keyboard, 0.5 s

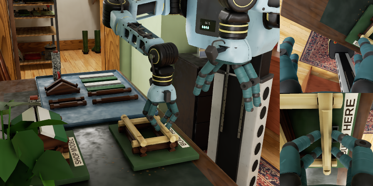R 70 461 962, 0 100 0, 95 0 32, 16, tips 19 -16 130, 19 16 130, -19 16 131, -19 -16 131. L 198 272 720, 0 100 0, -72 0 69, 112, tips 19 66 131, 19 -66 131, -19 -66 131, -19 66 131. Base. Camera 527, 0 35 94, 100 -1 0

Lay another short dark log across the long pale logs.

R> r5 w1 z10 thumb 0 -4 0 index 0 4 0 middle 0 4 0 ring 0 -5 0
